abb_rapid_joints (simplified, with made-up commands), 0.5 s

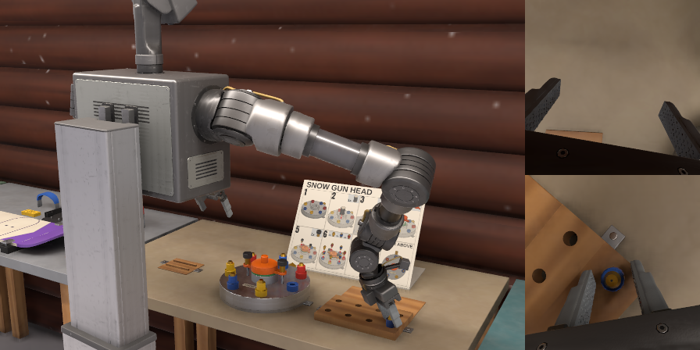R joints 59 61 -113 102 -27 -46 -36, 425 -464 43, 37 -21 -91, -50 -87 0, 40. L joints 83 39 -114 109 -51 -40 -28, 549 260 174, 47 0 -88, 0 -100 0, 110. Torso joints 924. Base. Camera -961 -1136 788, 76 60 -23, 62 -79 -1
T_ROB_R: MoveAbsJ [58.6,61.0,-112.7,102.1,-26.5,-45.5,-35.5], v10, fine, tool0;
T_ROB_R: g_MoveTo 40.5;
T_ROB_L: MoveAbsJ [82.5,38.8,-114.0,108.7,-51.2,-39.8,-28.1], v10, fine, tool0;
T_ROB_L: g_MoveTo 109.9;
Set_torso [924.5];
Set_base [0.0,0.0,0.0];

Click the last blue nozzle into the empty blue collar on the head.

T_ROB_R: MoveAbsJ [58.0,60.5,-112.8,101.1,-25.5,-45.3,-36.1], v10, fine, tool0;
T_ROB_R: g_MoveTo 12.5;
